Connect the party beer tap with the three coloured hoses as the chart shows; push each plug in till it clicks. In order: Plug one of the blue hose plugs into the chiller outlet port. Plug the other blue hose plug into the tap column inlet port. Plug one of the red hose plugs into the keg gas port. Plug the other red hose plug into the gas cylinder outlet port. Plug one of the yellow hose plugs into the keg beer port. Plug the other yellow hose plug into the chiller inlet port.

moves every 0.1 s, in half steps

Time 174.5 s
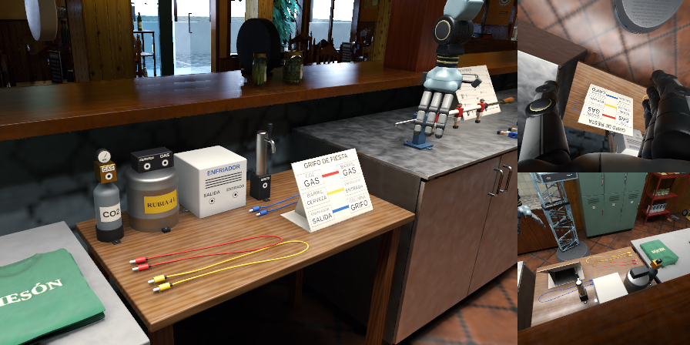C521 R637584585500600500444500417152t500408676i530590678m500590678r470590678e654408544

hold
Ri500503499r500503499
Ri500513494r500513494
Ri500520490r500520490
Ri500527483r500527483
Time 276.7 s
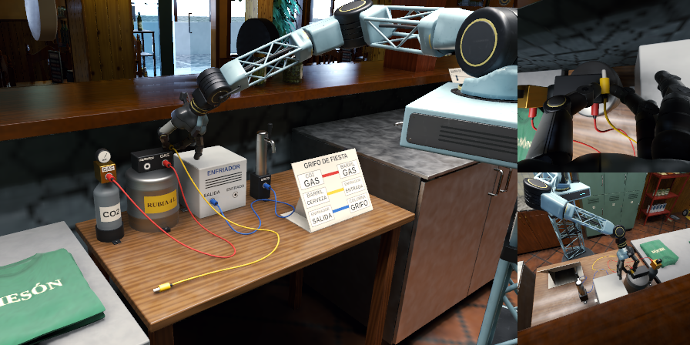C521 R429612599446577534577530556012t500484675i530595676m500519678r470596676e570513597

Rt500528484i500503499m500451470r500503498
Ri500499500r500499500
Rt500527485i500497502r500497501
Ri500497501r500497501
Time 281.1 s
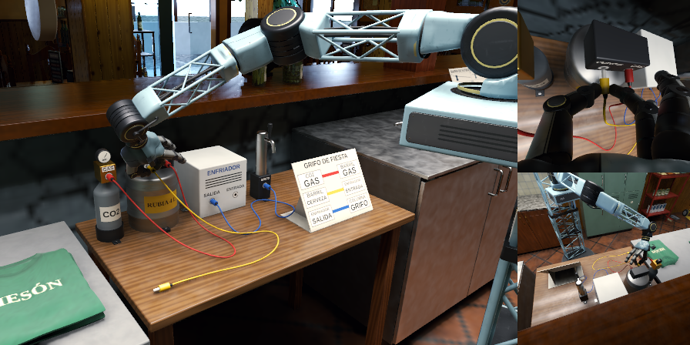C521 R418623570502573569579456544010t500485674i530594677m500518677r470595677e516520551

Rt500526487m500451468
hold
R500498500
hold
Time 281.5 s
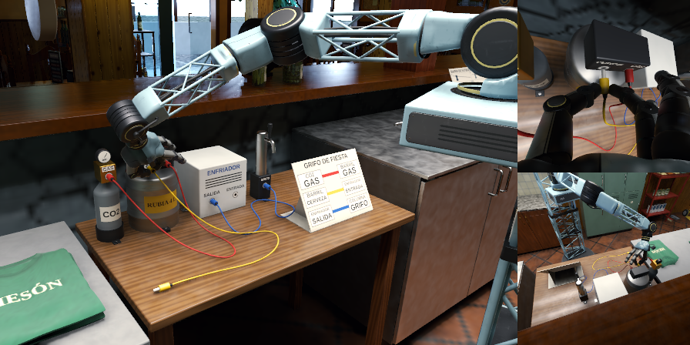C521 R418623570502573569579456544010t500484674i530594677m500517677r470595677e516520551

hold
hold
R499500502498500499500
R496498507
R492498514
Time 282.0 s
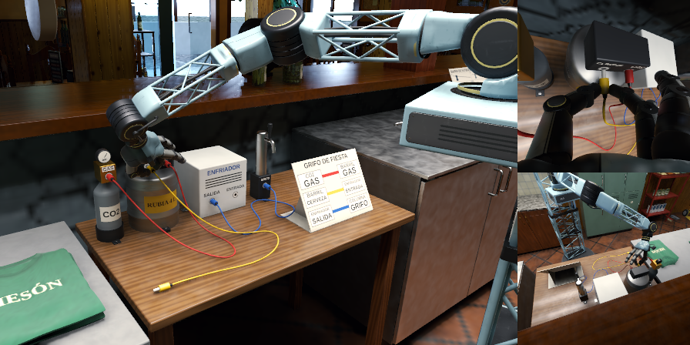C521 R418623571502573568578456544010t500484674i530594677m500517677r470595677e516520551

R488498518
R488500518
R488498518
R489498515
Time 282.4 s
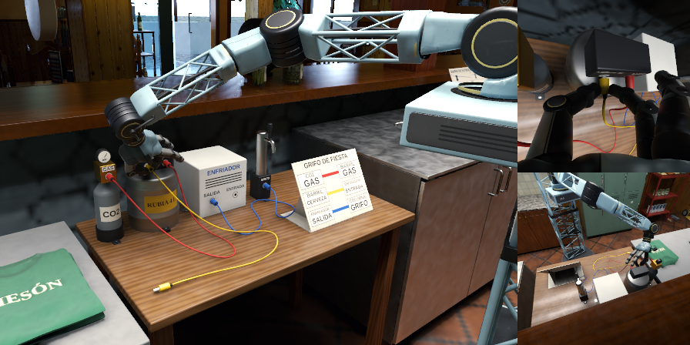C521 R416623573503573568578456544010t500484674i530594677m500518677r470595677e515521550

R489498515
R489498515
R489498517t500528484m500453471
hold
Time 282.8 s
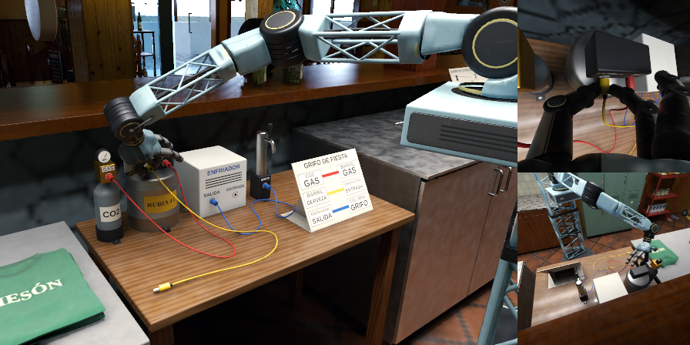C521 R415623573503573568578456544010t500485674i530594677m500518677r470595677e515522549

R490498517502498501500
hold
hold
R491498516501496503500
